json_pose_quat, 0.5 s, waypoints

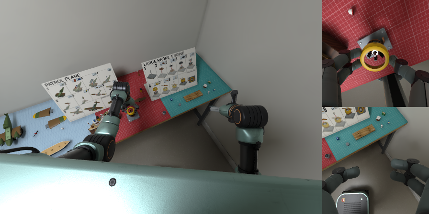R 459 -265 318, 60 -5 -80, 1 -100 8, 48, tips 0 -34 129, 12 32 130, -12 31 131. L 526 241 100, 0 0 -100, 1 -100 0, 47, tips 0 32 145, 12 -32 146, -12 -31 146. Base. Camera 120 5 863, 50 4 -86, 8 -100 0
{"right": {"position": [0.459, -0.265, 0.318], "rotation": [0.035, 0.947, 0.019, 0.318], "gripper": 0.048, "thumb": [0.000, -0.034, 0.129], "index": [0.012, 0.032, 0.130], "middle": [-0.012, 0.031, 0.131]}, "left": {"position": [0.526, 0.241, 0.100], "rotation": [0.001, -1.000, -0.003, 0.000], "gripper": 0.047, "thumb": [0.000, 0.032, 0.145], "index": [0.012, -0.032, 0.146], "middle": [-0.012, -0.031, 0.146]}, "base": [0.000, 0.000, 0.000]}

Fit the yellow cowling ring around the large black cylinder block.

{"right": {"thumb": [0.000, -0.033, 0.129], "middle": [-0.012, 0.032, 0.130]}, "left": {"position": [0.526, 0.241, 0.086], "gripper": 0.032, "thumb": [0.000, 0.022, 0.143], "index": [0.012, -0.023, 0.145], "middle": [-0.012, -0.023, 0.145]}}
